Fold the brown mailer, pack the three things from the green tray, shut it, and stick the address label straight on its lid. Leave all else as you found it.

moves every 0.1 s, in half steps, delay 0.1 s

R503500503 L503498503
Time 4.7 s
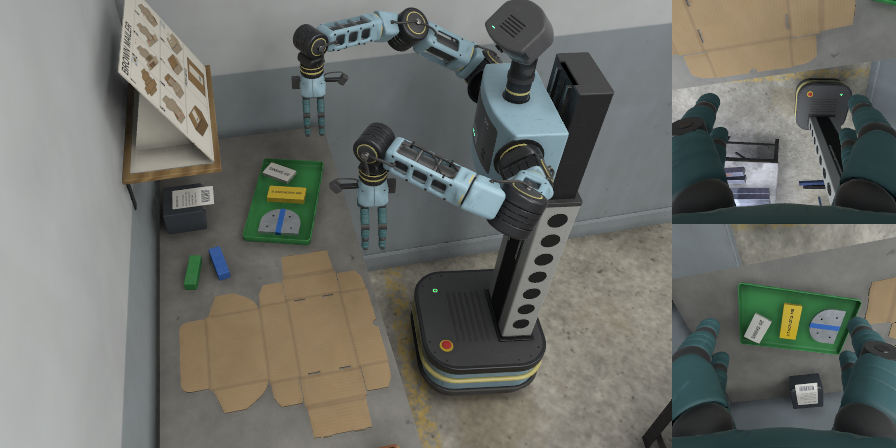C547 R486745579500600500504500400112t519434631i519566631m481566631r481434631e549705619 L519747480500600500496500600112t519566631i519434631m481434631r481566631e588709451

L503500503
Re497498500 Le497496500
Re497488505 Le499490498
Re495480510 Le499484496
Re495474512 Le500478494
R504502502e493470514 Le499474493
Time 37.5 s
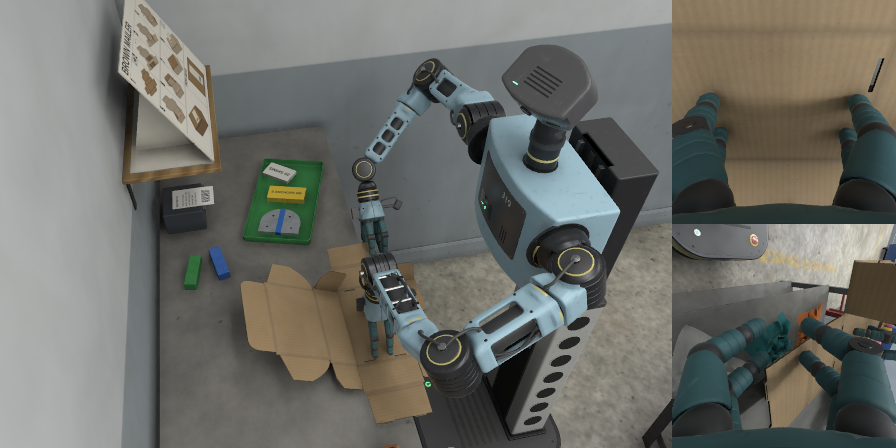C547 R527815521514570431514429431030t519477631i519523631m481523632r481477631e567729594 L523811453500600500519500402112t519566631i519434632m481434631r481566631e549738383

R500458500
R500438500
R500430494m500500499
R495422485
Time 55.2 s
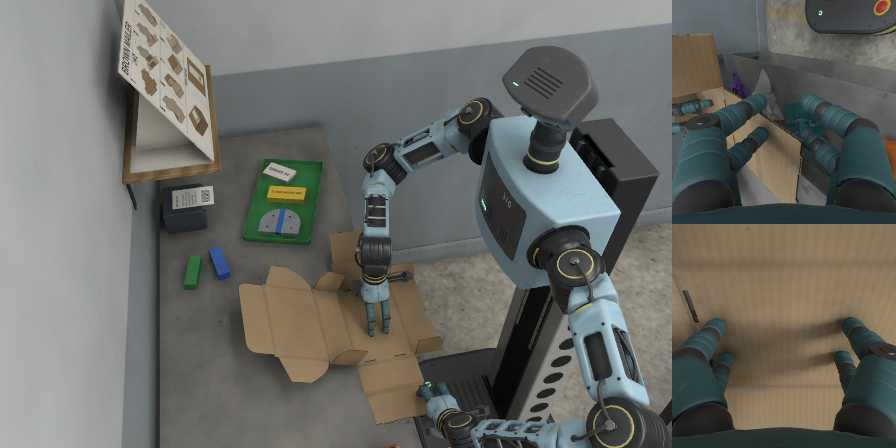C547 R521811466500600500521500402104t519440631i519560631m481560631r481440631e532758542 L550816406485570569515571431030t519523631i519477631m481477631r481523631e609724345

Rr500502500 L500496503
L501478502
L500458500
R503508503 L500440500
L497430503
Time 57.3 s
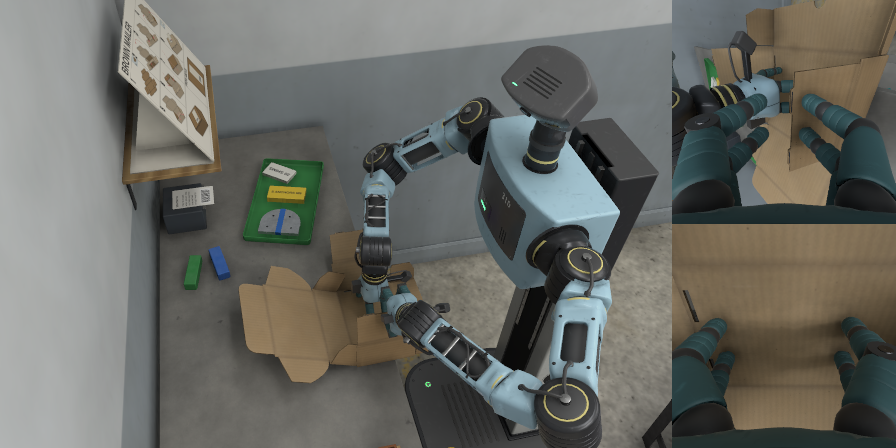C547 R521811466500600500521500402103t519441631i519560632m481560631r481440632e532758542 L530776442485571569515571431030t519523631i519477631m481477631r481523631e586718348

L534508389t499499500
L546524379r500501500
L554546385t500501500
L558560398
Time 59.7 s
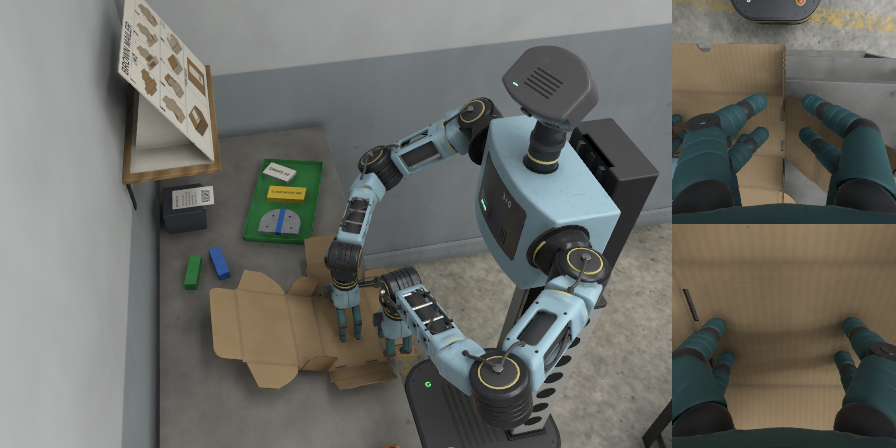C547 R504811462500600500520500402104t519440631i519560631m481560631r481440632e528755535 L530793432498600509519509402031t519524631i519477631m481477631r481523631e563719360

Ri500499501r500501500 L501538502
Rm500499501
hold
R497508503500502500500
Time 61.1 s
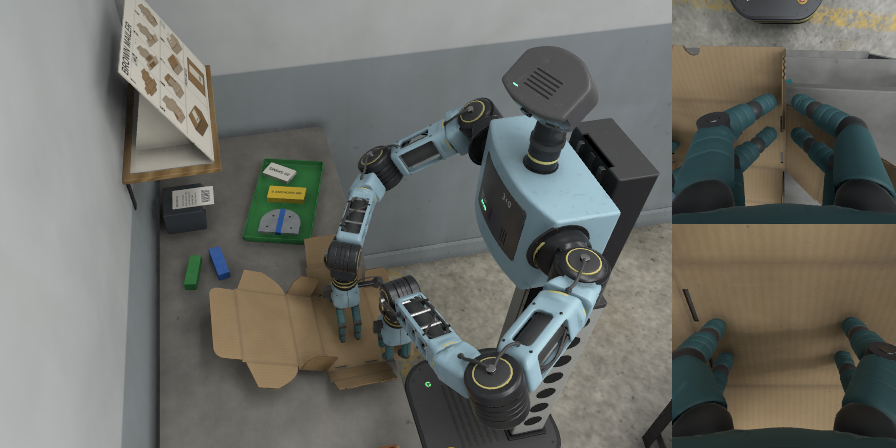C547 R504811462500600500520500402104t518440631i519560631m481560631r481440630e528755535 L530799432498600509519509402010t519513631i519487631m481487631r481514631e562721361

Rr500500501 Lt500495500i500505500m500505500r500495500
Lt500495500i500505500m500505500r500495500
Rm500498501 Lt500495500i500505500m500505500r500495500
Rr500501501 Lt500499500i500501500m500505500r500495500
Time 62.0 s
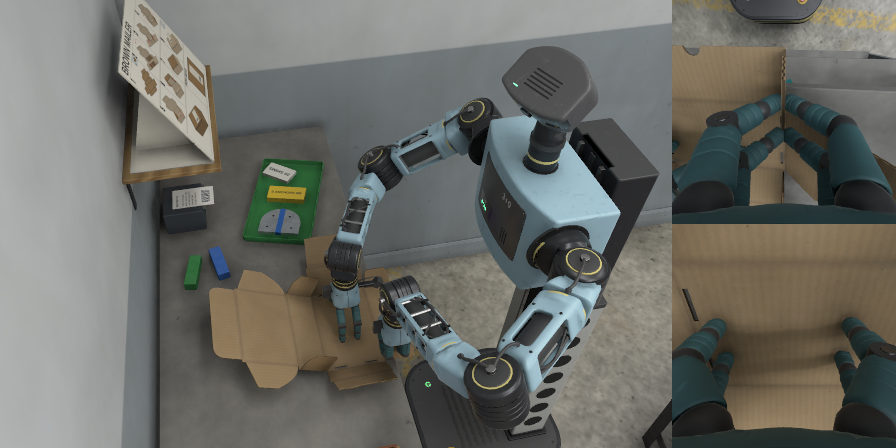C547 R504811462500600500520500402104t518440631i519560631m481560631r481440631e528755535 L530800432498600509519509402000t519505630i519493630m481495630r481505630e562721361

R500514503t501500501 L491494502
R500516503 L481490503t500475483
L470488499
L461488497498498501500
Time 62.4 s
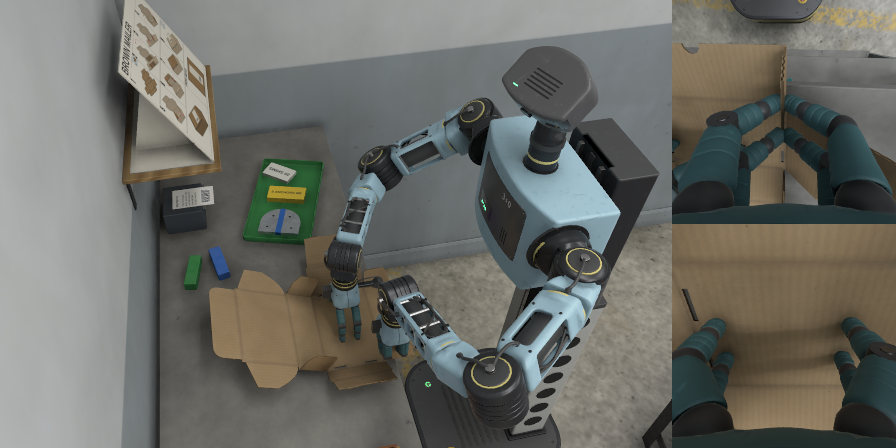C547 R504811462500600500520500402104t519439631i519560631m481560631r481440631e528755535 L529799432498600509519509402000t519505630i519493630m481495630r481505630e562721362

L454490492497498505500
R501516504 L451494492498498510500
Rt499502500m500499501 L448500492498500513500
Rr500502501 L451508492498500513500
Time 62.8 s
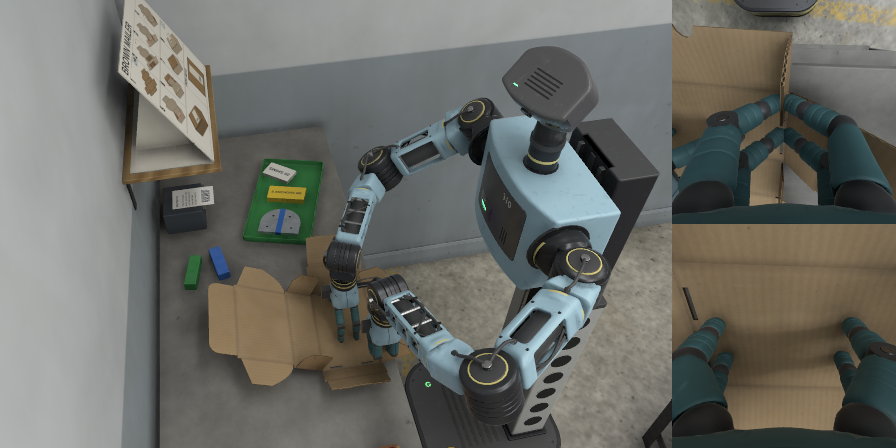C547 R503811462500600500519500402105t519439631i519561631m481560631r481439631e528755534 L523798431497600508520509402000t519505630i519493630m481495630r481505630e560721363

L452518493498500513500
Rr500503501 L455528494498500513500
L459540493498498513500t500477485
L467546492498498510500t500477485
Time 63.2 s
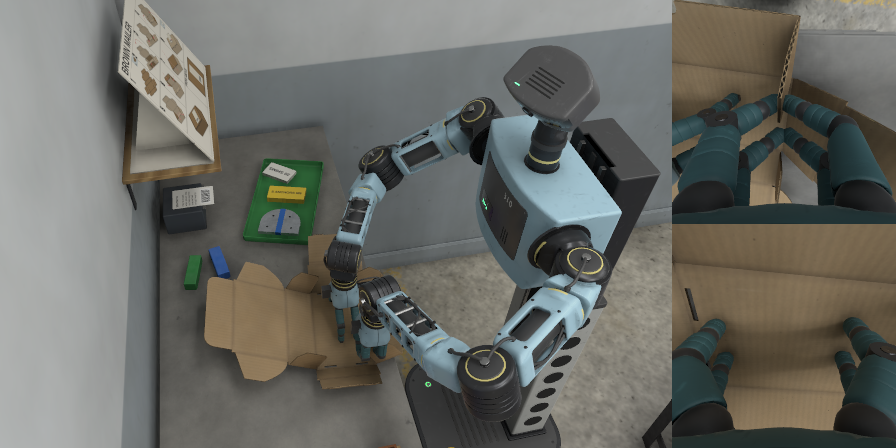C547 R503811462499600500519500402106t518439631i519561631m481561631r481439631e528755534 L515798430491599508518509402000t519503628i519492631m481495630r481505630e559721364

Ri500496502r500503501 L477548491497498508500
Rm500497501 L485548492497500508500
Rt500502501i500495502 L494544492
L500538494497500505500
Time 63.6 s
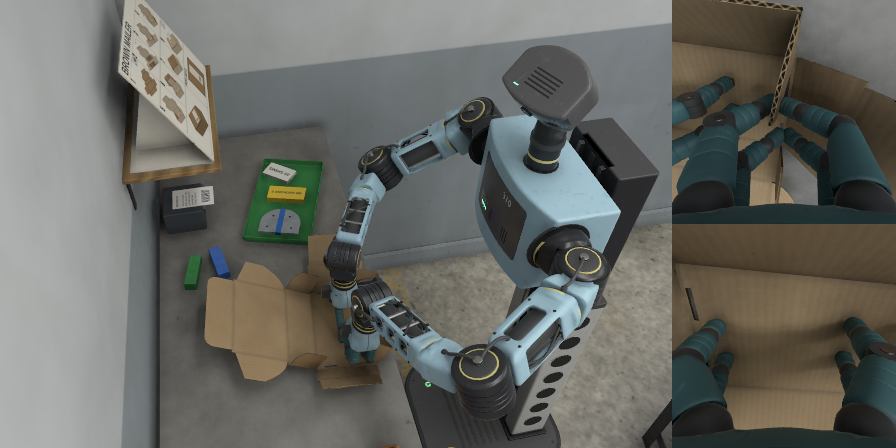C547 R503811462499600500519500402106t518440631i519562631m481561631r481439631e528755534 L510802429487599507519510402000t518501626i519489631m481495630r481505630e558723366

Ri500494501r500503501
R503510503
R501500504t501502501i500494501m500496501
R500484503i500494501r500503501
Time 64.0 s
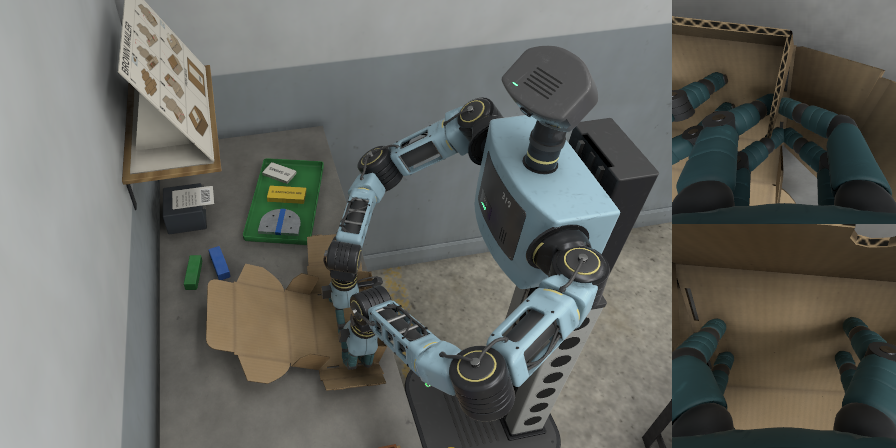C547 R504811462500600500520500402105t518440631i519561631m481561631r481440631e528755535 L509805429485599507519510402000t517500626i519489631m481495630r481505630e558725366

R500464503
R501438502i500497501r500502500
R504418502t500499500i500502500m500501500r500499500
R504424502t499499499i500504499m500502499r500498499
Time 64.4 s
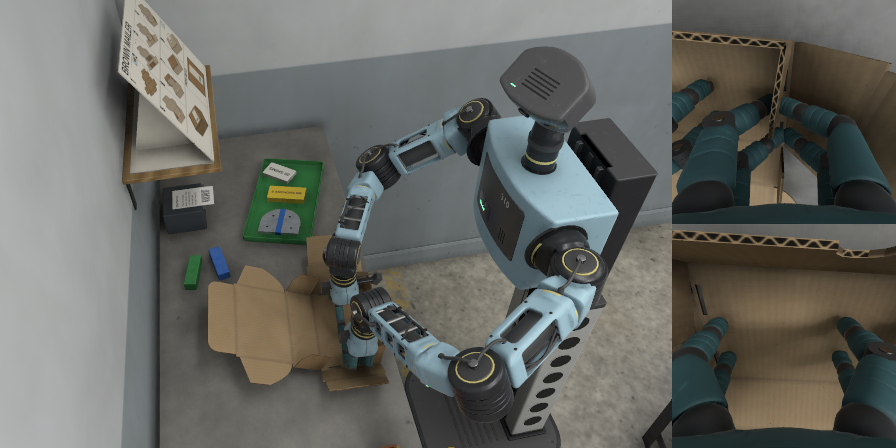C547 R503805463500600500519500402098t519442632i519556632m481558632r481442632e527753535 L509806429485599507519510402000t517501626i519489631m481495630r481505630e558725366

R501448502t499499499
hold
Rm500501500
hold
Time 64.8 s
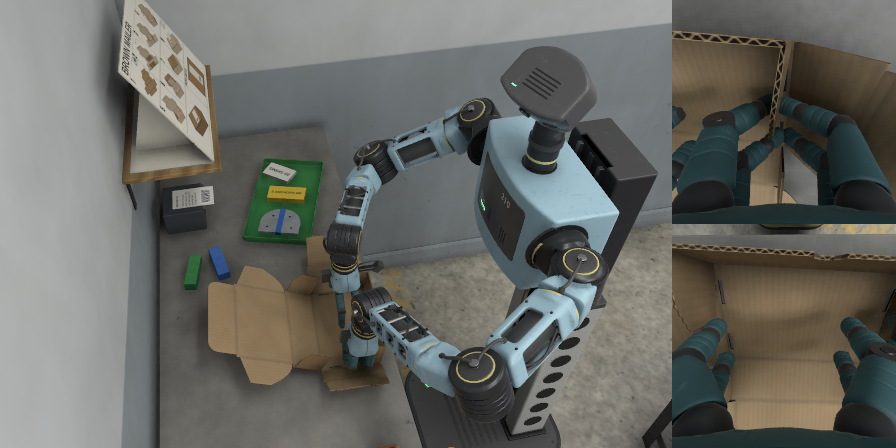C547 R504797463500600500519500402103t518440631i519559631m481559631r481441631e526751535 L509805429485599507518510402000t518501626i519489631m481495630r481505630e558725366

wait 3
R501500502
R500502503
hold
hold
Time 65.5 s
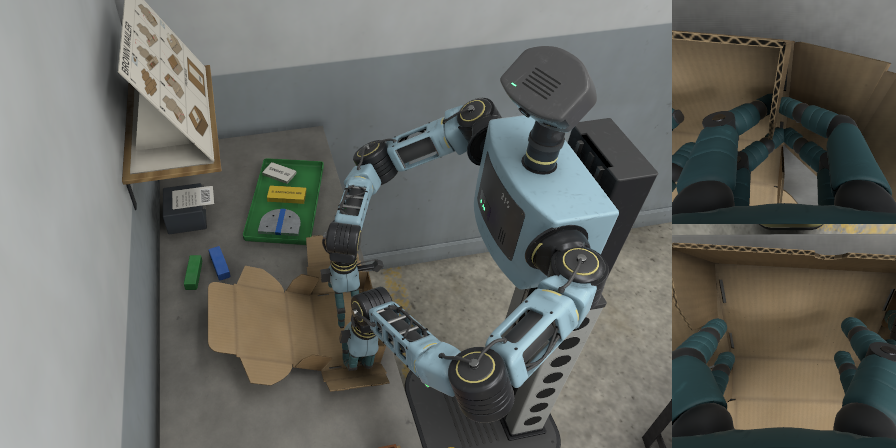C547 R503797463500600500519500402103t518440631i519560631m481560631r481440631e526750536 L509806429485599507518510402000t518501626i519489631m481495630r481505630e558725366

hold
Lt501481489m500521486r500480487
Lm500491500r500509500
hold
Lm500490501r500510501
Lm500489501r500512501
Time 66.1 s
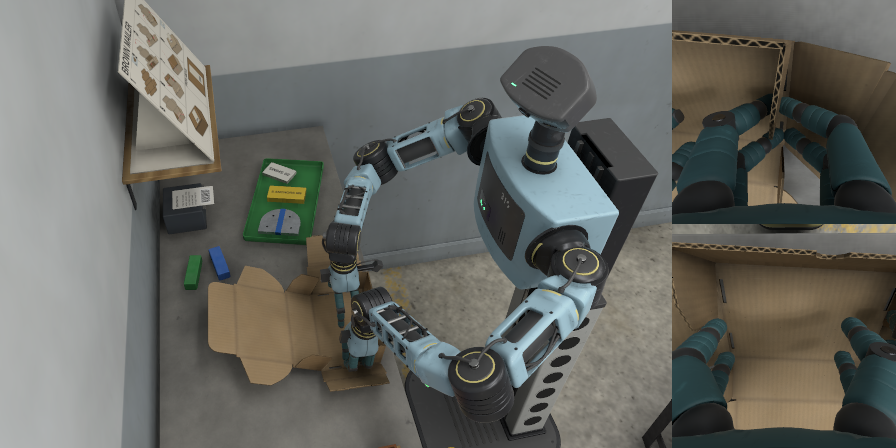C547 R503797463500600500519500402103t518440631i519560631m481560631r481440631e526750536 L509806429485599507518510402000t517501627i519489631m481491630r481509629e558725366

Lm500489501r500512501
Lm500492501r500512501
hold
hold
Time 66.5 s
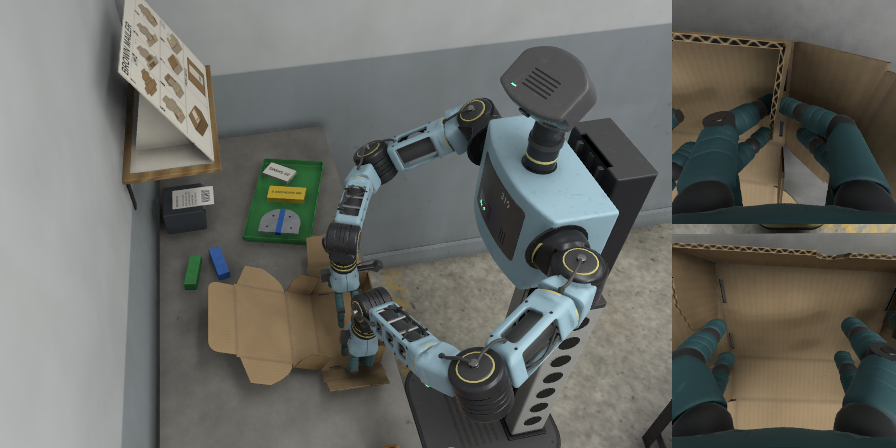C547 R503797463500600500519500402103t518440631i519560631m481560631r481440631e526750536 L509806429485599507518510402000t517501627i519489631m481479631r481522631e558725366

hold
hold
hold
R487470519500506500500t500507500i500492500m500493500r500507500
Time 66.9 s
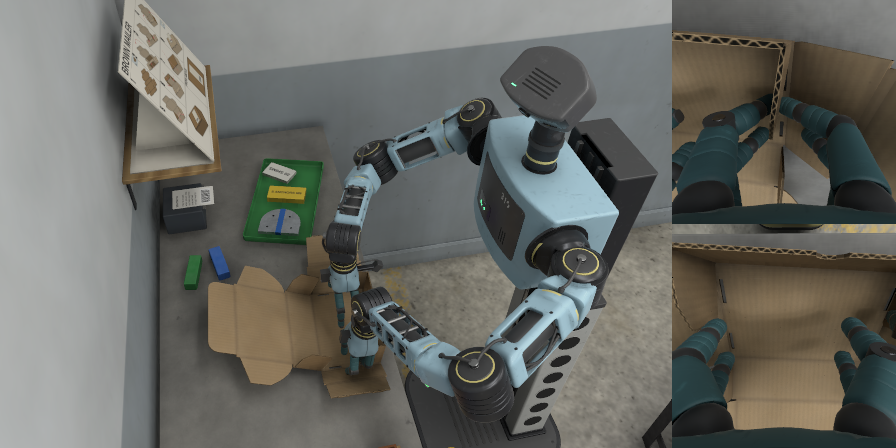C547 R503797463500600500519500402103t518440631i519560631m481560631r481440631e526750536 L509806429485599507518510402000t517501627i519489631m481478631r481526631e558725366

R469444537497512500500t500512500i500487500m500488500r500512500
R448436560494510500500t500512500i500488500m500488500r500512500
R436450570490506498500t500512500i500488500m500489500r500512500
R429470574487502498500t500512500i500488500m500489500r500512500
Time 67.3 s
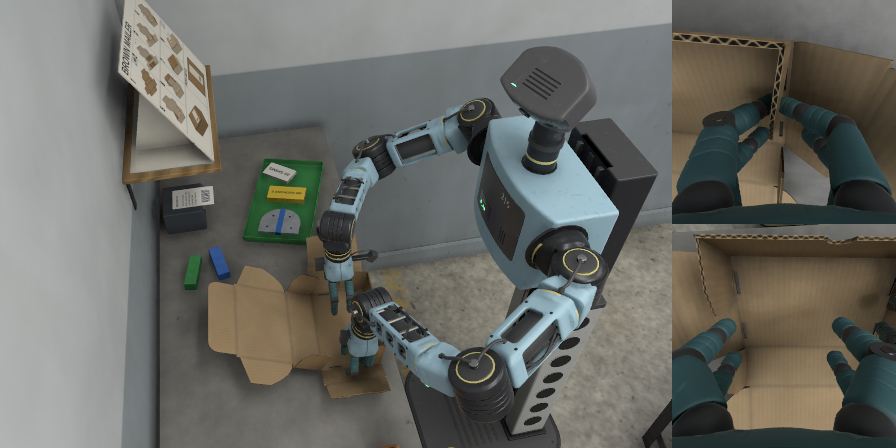C547 R499790468500600499515499401083t518451631i519550631m481551631r481450631e525748539 L509806429485599507518510402000t517501627i519489631m481478631r481526631e558725366

R429488568487500498500t500512500i500488500m500489500r500512500
R442510555492500499500t500512500i500488500m500489500r500512500
R454528539t500512500i500488500m500489500r500512500
R471538522t500512500i500488500m500488500r500512500
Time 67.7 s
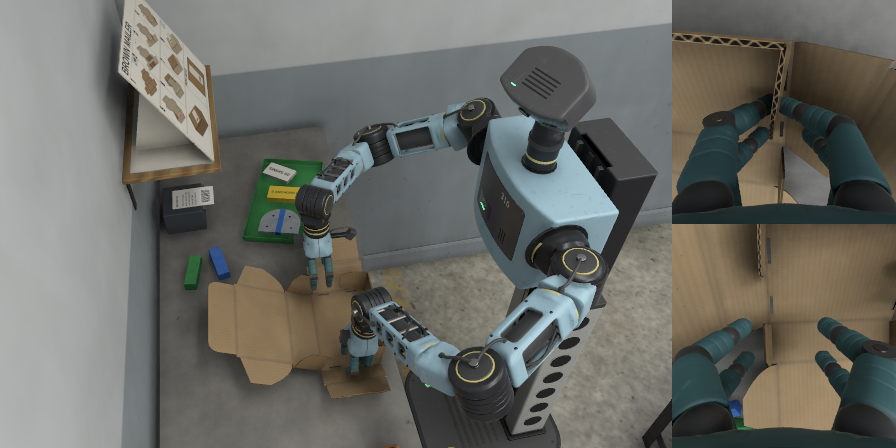C547 R487788480502600492514492401051t518467631i519535631m481537631r481465631e526746549 L509806429485599507518510402000t517501627i519489631m481478631r481526631e558725366

R483540511t500507500i500488500m500488500r500512500
R494540505t500505500i500495500m500489500r500505500
R498536501t500503500i500495500m500494500r500506500
R501524502t500503499i500496499m500497499r500504499
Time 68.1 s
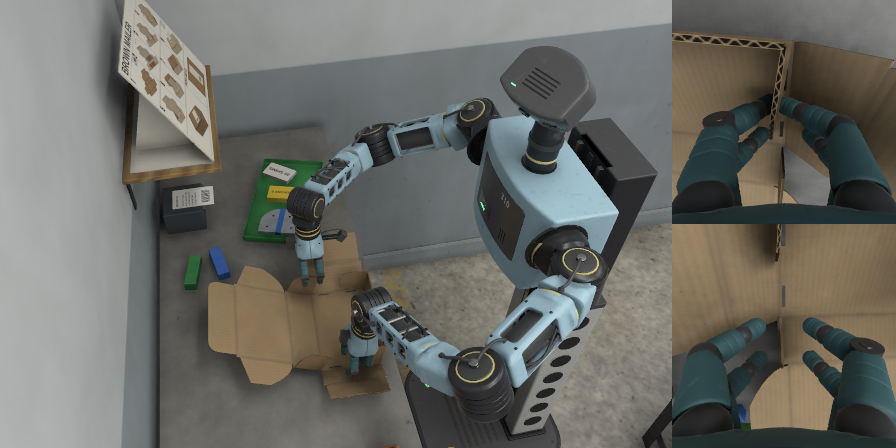C547 R484794482501600492514491401031t518476631i519524631m481525631r481476631e527747549 L509806429485599507518510402000t517501627i519489631m481478631r481526631e558725366

R503512500t500508497i500487496m500489496r500513496
Rt500501500i500499500m500498500r500501500
hold
hold
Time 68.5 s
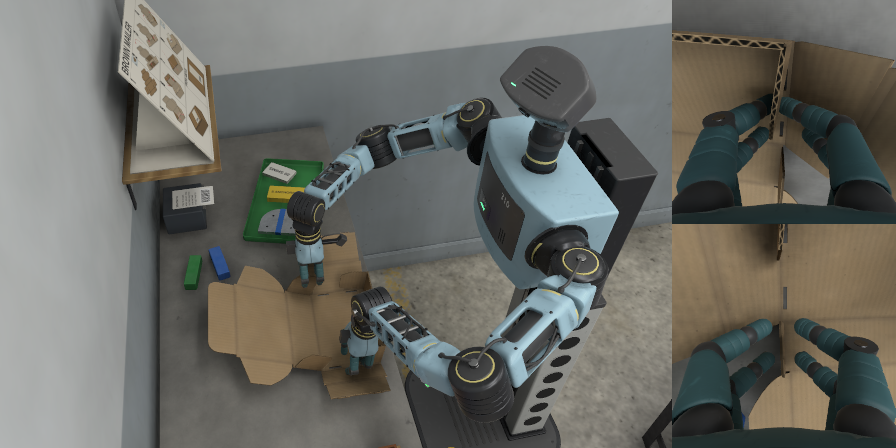C547 R484797482501600492514492401018t518482630i519516629m481518630r481483629e527748549 L509806429485599507518510402000t517501627i519489631m481478631r481526631e558725366

Rm500492501r500508501
Rm500488498r500511498
Rm500488498r500512498
Rm500489497r500511497
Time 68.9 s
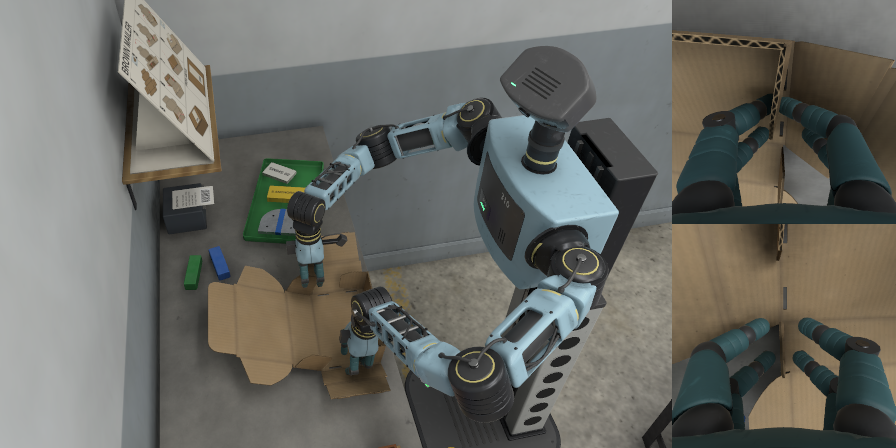C547 R484797482501600492514492401025t518479631i519521631m481514631r481486631e527748549 L509806429485599507518510402000t517501627i519489631m481478631r481526631e558725366

Rr500508498
Rm500493497r500508497
Rm500489495r500512495
Rm500486493r500514494
Rm500485492
Rr500515492
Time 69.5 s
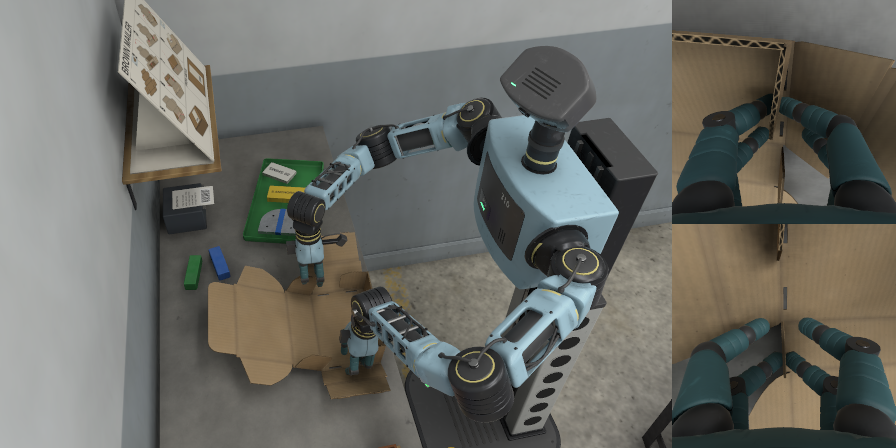C547 R484797482501600492514492401025t518479631i519521631m481507629r481493630e527748549 L509806429485599507518510402000t517501627i519489631m481478631r481526631e558725366

Rm500485492
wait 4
R502498499
hold
hold
R514500501
R527500501
R537502503
R541504502
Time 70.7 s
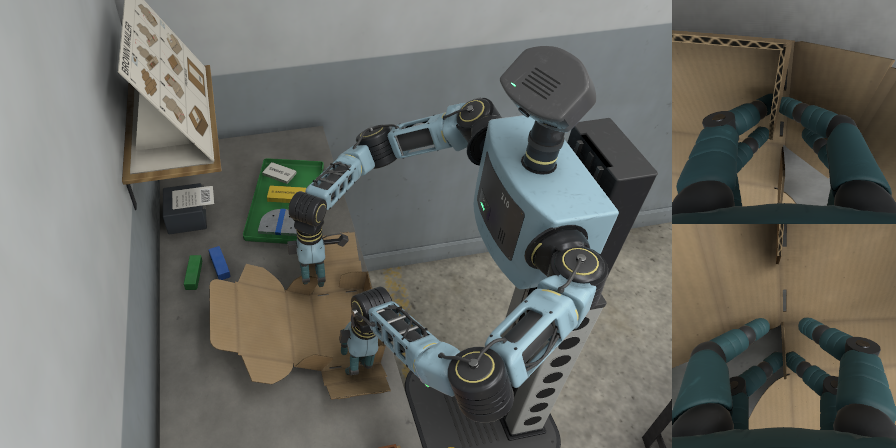C547 R485797482501600492514492401025t518479631i519521631m481507629r481493629e528748550 L509806429485599507518510402000t517501627i519489631m481478631r481526631e558725366

R541508502
R543510500
R541516502
R540518500
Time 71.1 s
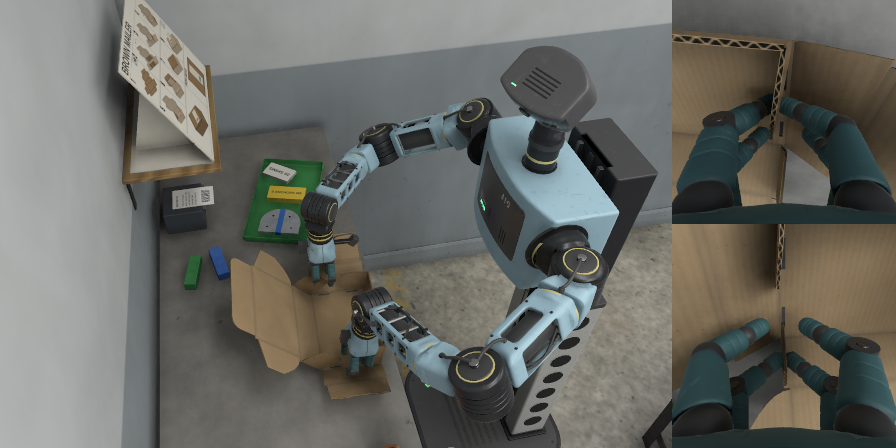C547 R491797482500600492514492401025t518479631i519521631m481507629r481493629e530750553 L509806429485599507518509402000t517501627i519489631m481478631r481526631e558725366

R538522502
R535524501
R528524502
R523520502
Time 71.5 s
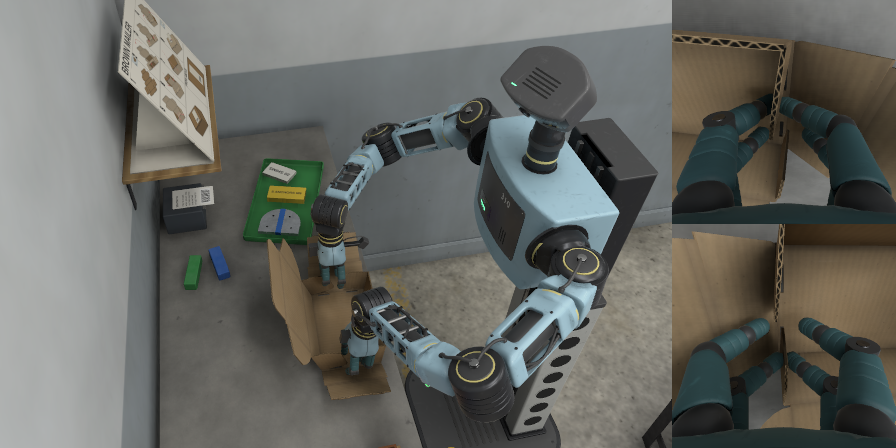C547 R497800482500600492514492401025t518479631i519521631m481507629r481494629e532751555 L509806429485599507518509402000t517501627i519489631m481478631r481526631e558725366

R514516501
Re500498503
hold
hold
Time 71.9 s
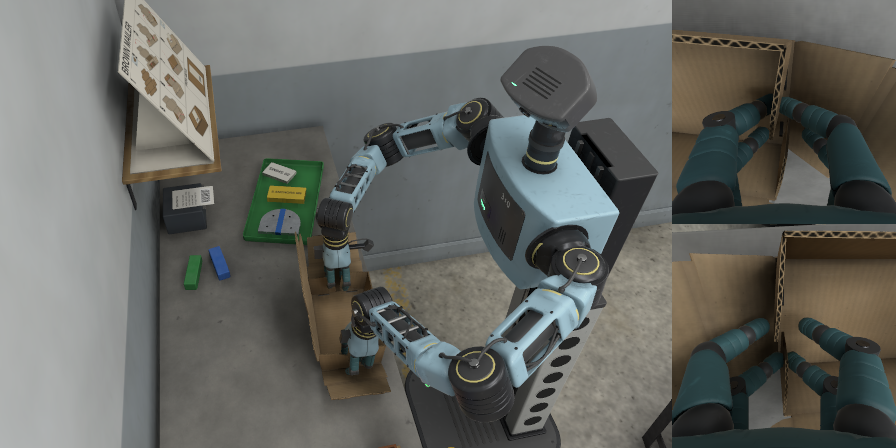C547 R499803483500600492514492401025t518479631i519521631m481507629r481494629e533752556 L509806429485599507518509402000t517501627i519489631m481478631r481526631e558725366

hold
hold
Rt500517499i500488499m500492497r500506498
Rt500517498m500488495r500509496
Ri500488498m500486494r500512495
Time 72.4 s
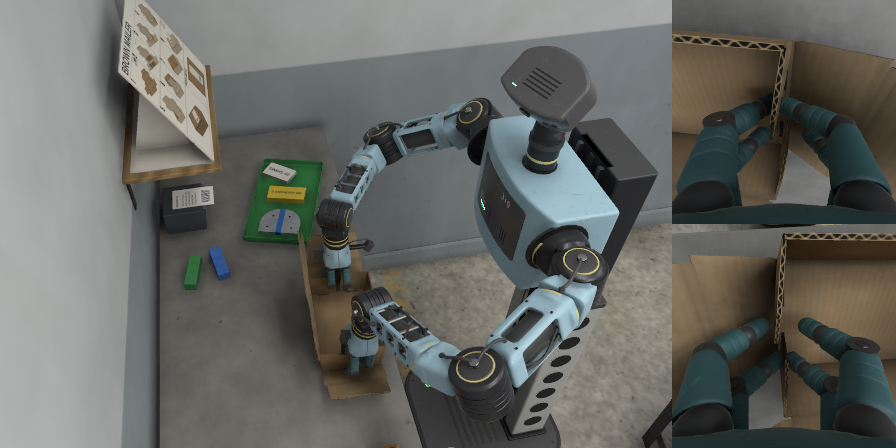C547 R500803483500600492514492401020t518483631i519519631m481508630r481494629e533752556 L509806429485599507518509402000t517501627i519489631m481478631r481526631e558725366

Ri500489497m500485492r500513494
Rt500503499i500488496m500485492r500514494
Rt501504498i500487495r500514493
Rt501506498m500485492
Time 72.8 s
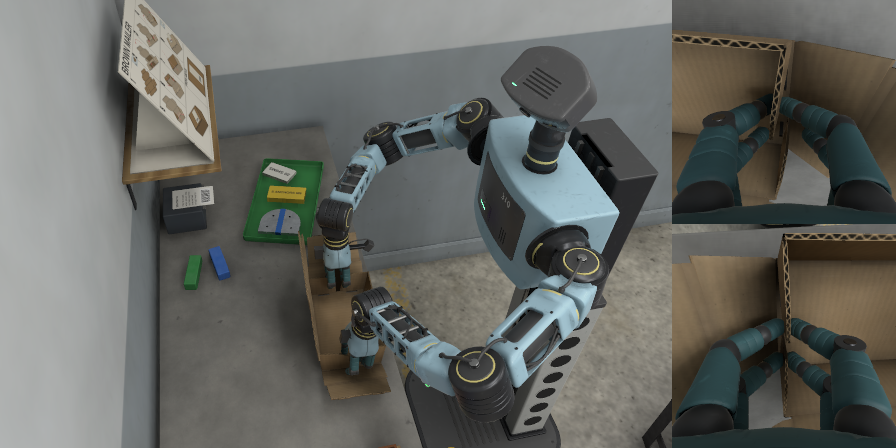C547 R500803483501600492514492401000t518494630i519509630m481507630r481493629e533752556 L509806429485599507518509402000t517501627i519489631m481478631r481526631e558725366

hold
hold
Rt500503499m500495498r500504499 Lt501508504i500506498m500505500r500495500
Rt499504497m500492496r500507497 Li500501500
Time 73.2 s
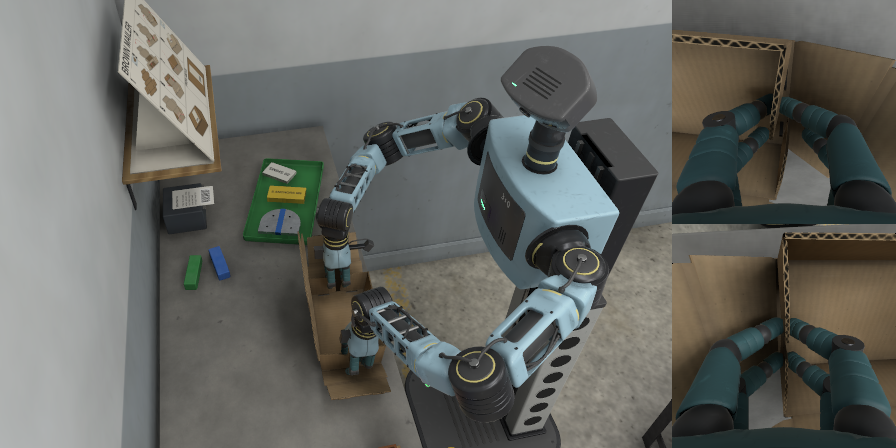C547 R499803483501600492514492401000t519494631i519508630m481508630r481493629e533752556 L509806429485599507518509402000t517502627i519489631m481478631r481526631e558725366

Rt499507496m500488494r500510495 Lm500506500r500495500
Rt499509495m500485493r500514494 Lm500506500r500495500
Rt499511494m500485492r500514493 Lm500505500r500495500
Rt500513494r500515492 Lm500506500r500495500
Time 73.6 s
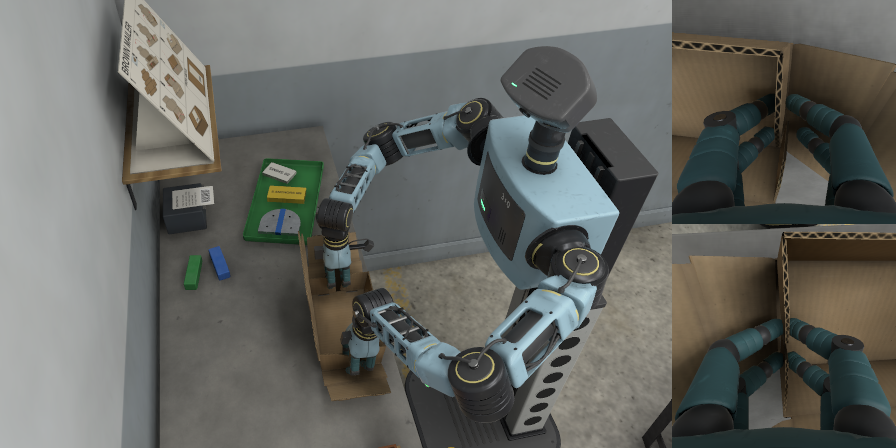C547 R500803483501600492514492401000t518494629i519508630m481508630r481494629e533752556 L509807429485599506518509402003t518509631i519490631m481484631r481520631e558725366

Rt500515494 Lm500506500r500495500
Lm500506500r500495500
Lm500506500r500495500
Lm500506500r500495500
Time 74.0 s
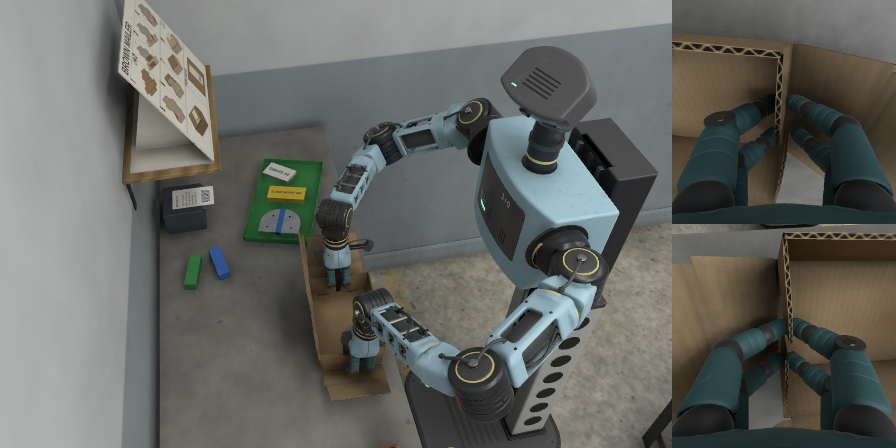C547 R500803483501600492514492401000t518497629i519511631m481508629r481494629e533752556 L509807429485599506518509402003t518509631i519490631m481491631r481514631e558725366

Lr500495500
Lr500495500
Lt500494497i500511495m500511494r500490495
Lt500483491i500527485m500527483r500474485
Lt500475484i500537472m500538469r500463472
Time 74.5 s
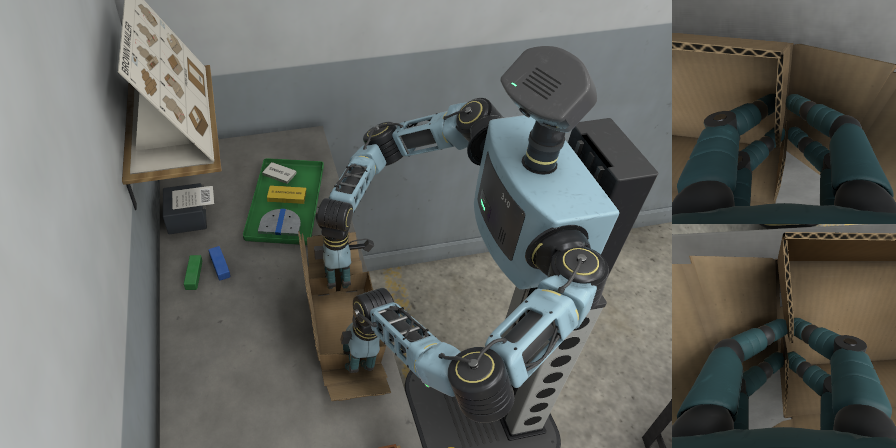C547 R500803483501600492514492401000t518497629i519511631m481508629r481494629e533752556 L509807429485599506518509402000t518508630i519493630m481495631r481510631e558725366

Lt500475483i500537470m500539466r500462470
Li500536471m500538467
Lt500476484r500463471
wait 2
Rt501499500i500487495m500495499r500503499
R503500500t500499500i500494498m500498499r500502499
R503496500t500501500i500501500m500500499r500500499
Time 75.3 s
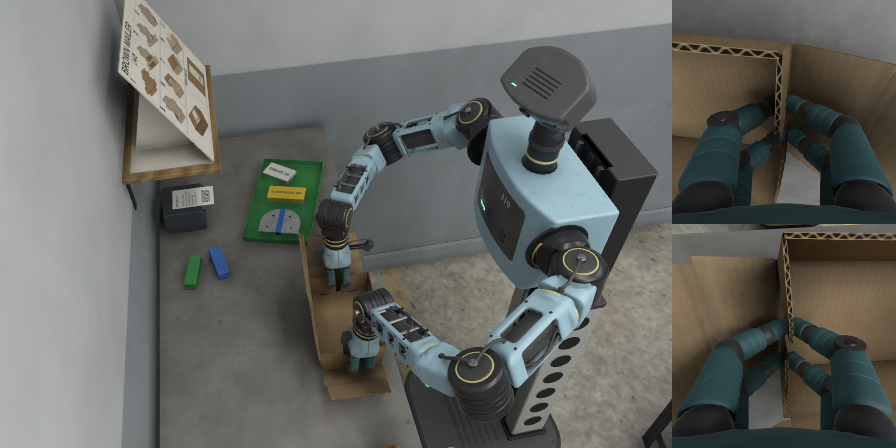C547 R500803483501600492514492401000t518495630i519510631m481508630r481493629e533752556 L509807429485599506518509402000t518506629i519494630m481496631r481509630e558725366

R501476502t500500499i500504500m500502499r500498499
R502450506t500498499i500506500m500504500r500496500
R503420516494500500500t500491500i500507500m500507501r500493501
R503404531489500499500t500490501i500505500r500493502
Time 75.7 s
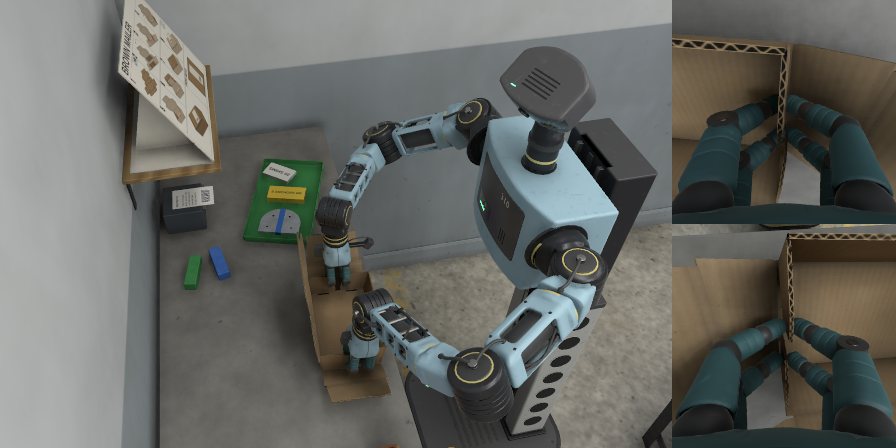C547 R500798483501600491514491401005t518493630i519514631m481511630r481490629e532750557 L509807429485599506518509402000t518506629i519494630m481496631r481509630e558725366

R498406557476500497500i500501500m500503501r500496501
R495420580464500494500m500501501r500498501
R490444606450500490500
R486464620441500490500
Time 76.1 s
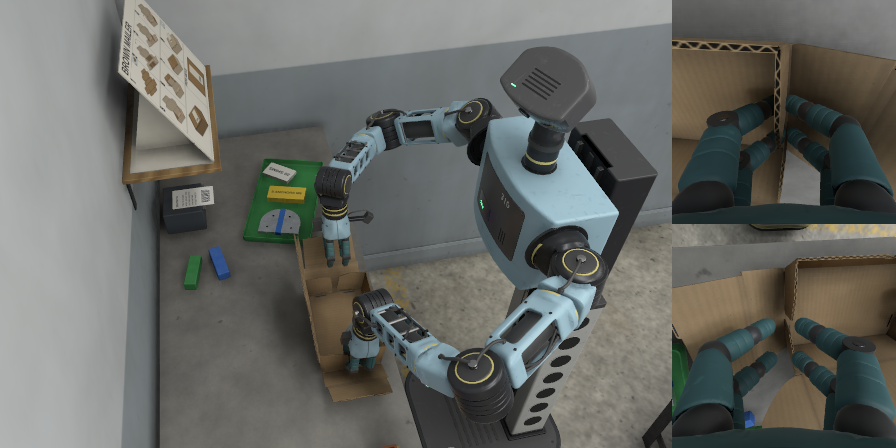C547 R499784492503597477514477404016t518484631i519517631m481515631r481485630e539744572 L509807429485599506518509402000t518506629i519494630m481496631r481509630e558725366

R485488624440500491500r500499500
R484508619444500493500m500501500
R485528605451502495500
R488542587458502494500 L502500499
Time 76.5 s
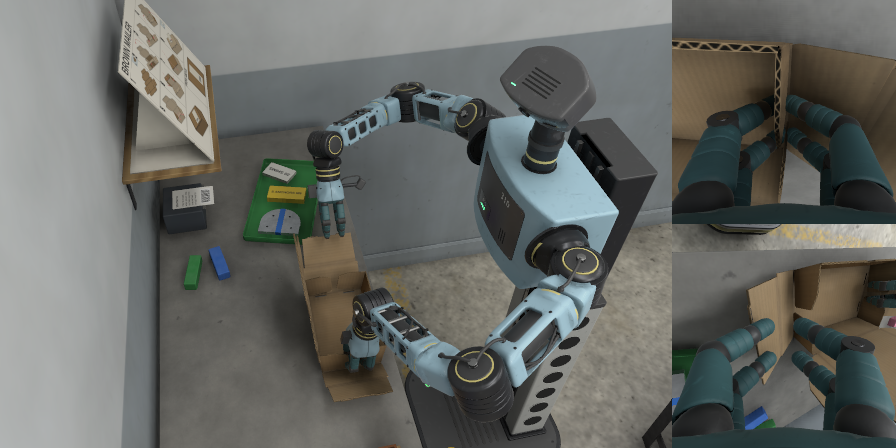C547 R497781509508586450512449415016t518484631i519516631m481516631r481484631e552737585 L509807429485599506518509402000t518506629i519494630m481496631r481509630e558725366

R492554552472502498500
R499562517
R504562489
R506554476
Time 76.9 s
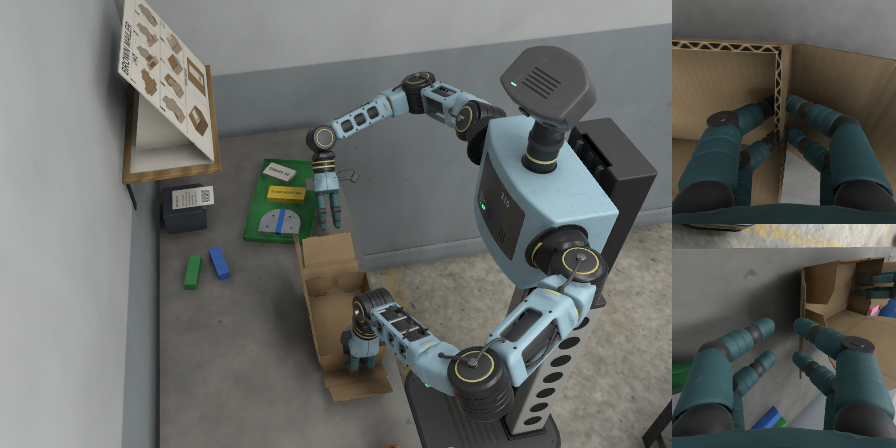C547 R495789520509574434510433426016t518484631i519516631m481516631r481484631e558736589 L509807429485599506518509402000t518506629i519494630m481496631r481509630e558725366

R506536479
hold
hold
hold
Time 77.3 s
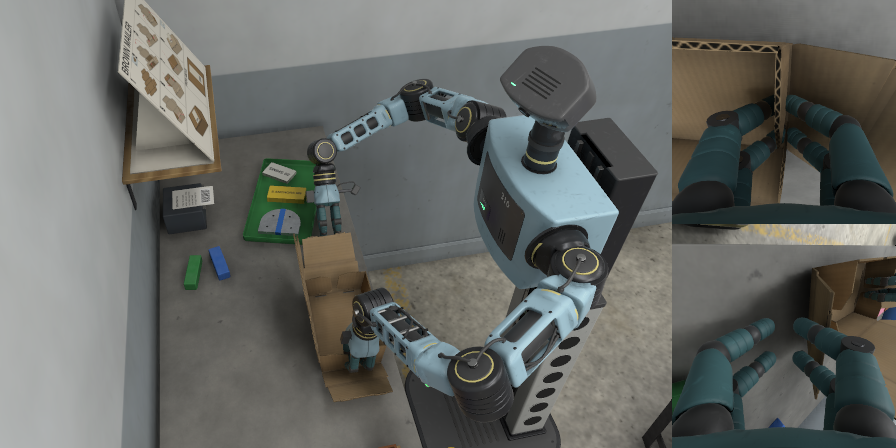C547 R496796517509574434510433426016t518484631i519516631m481516631r481484631e558740587 L509807429485599506518509402000t518506629i519494630m481496631r481509630e558725366

hold
R491490489503496500500t500493500i500506500m500506500r500493500
R482478479506492500500t500488500i500512500m500512500r500488500 Lt500477485i500536470
R486458456513492502500e462506477
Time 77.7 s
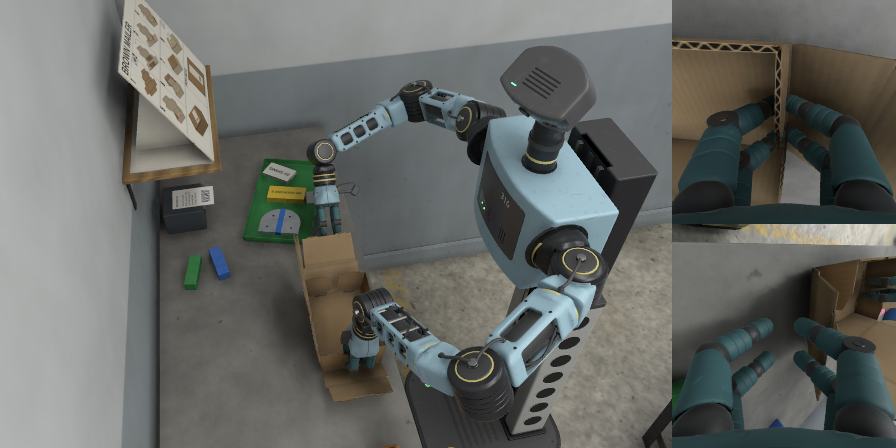C547 R495796516510575434511434426022t518481631i519519631m481519631r481481631e557740587 L509807429485599506518509402000t518506629i519494630m481496631r481509630e558725366

R499444438522496505500
R510438423531498505500
R517442412535500507500
R519454405535500507500
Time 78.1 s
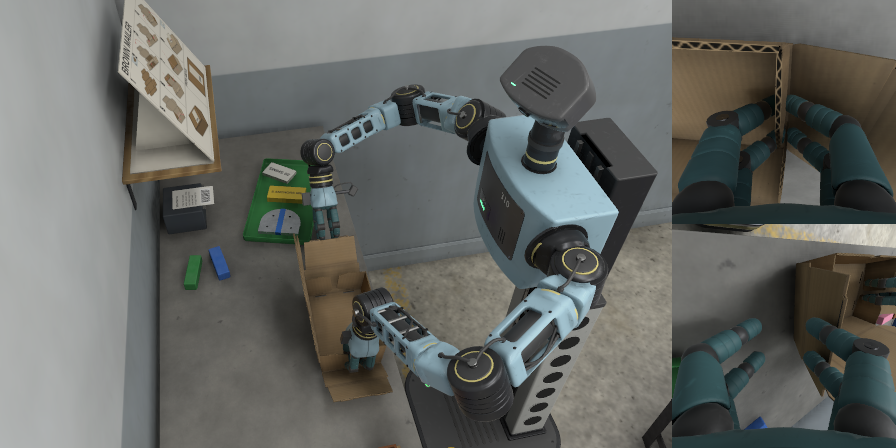C547 R494788506510583445514444419039t518472631i519528631m481528631r481472631e551741584 L509807429485599506518509402000t518506629i519494630m481496631r481509630e558725366

R519466402533500508500 L502500499502500499500
R517480415528500505500 L502500499502500496500
R514490433522500505500 L503500500502500490500
R511500448517500504500 L503502500502500487500
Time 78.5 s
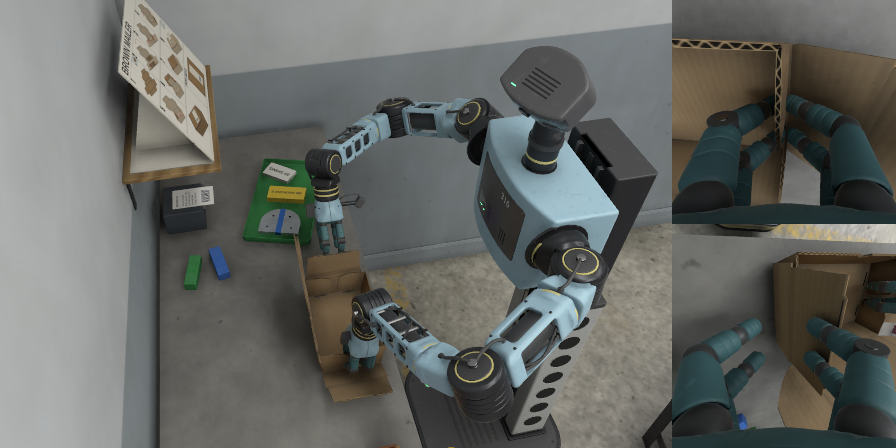C547 R497783490507592462516462409040t518472631i519528631m481528631r481472631e539744572 L509807429487599507519509402000t518506629i519494630m481496631r481509630e558725366

R510508457513500502500 L501502502502500487500
R509516461510500502500 L503502500502500487500
R510520465510500502500 L503504500502500487500e491498511
R508526469510500502500i500501501 L502504499502500487500
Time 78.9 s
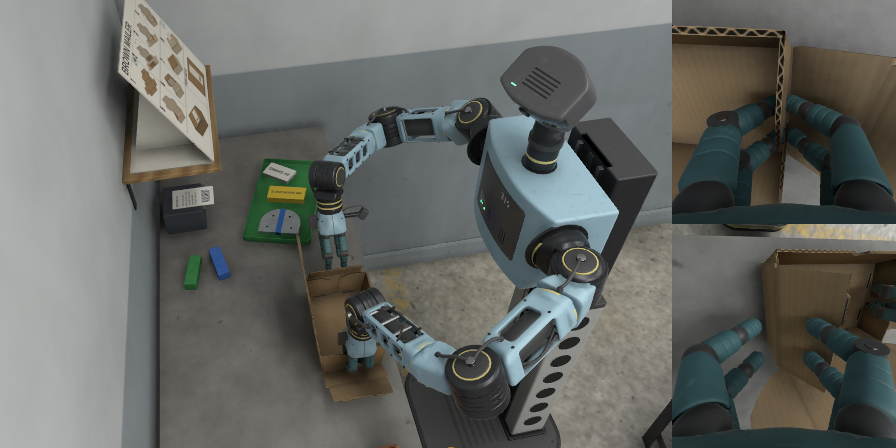C547 R498785484505595469516468407039t518472631i519528631m481527631r481472631e535746565 L510807429494600508519509402000t518506629i519494630m481496631r481509630e557725368

R508530475510500502500m500502500 L503504500502500487500
R506532482510500502500 L503504500502500490500
R504532489511500504500 L503504500502500493500
R503530492515500503500
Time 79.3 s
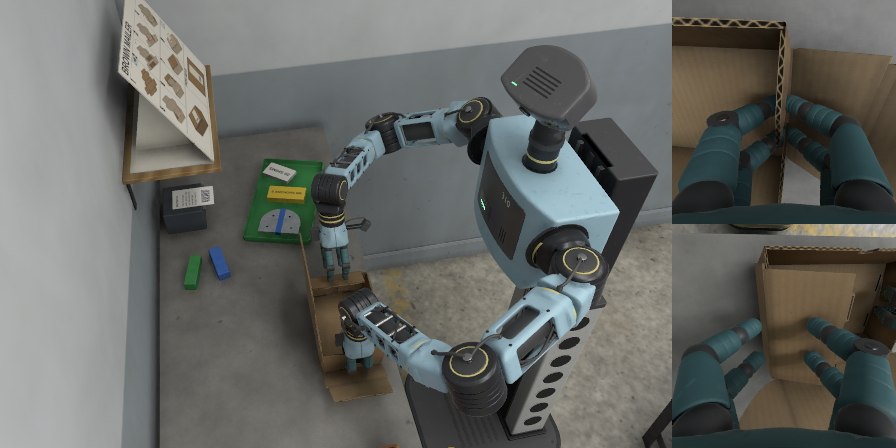C547 R499789481505596473517473405040t518472631i519529631m481529631r481472631e534747562 L510807429498600509519509402000t518506629i519494630m481496631r481509630e556725369

R503528495520500504500m500499500
R502526493522500505500i500499500
R503524495524500506500i500498500
R503524495525500505500
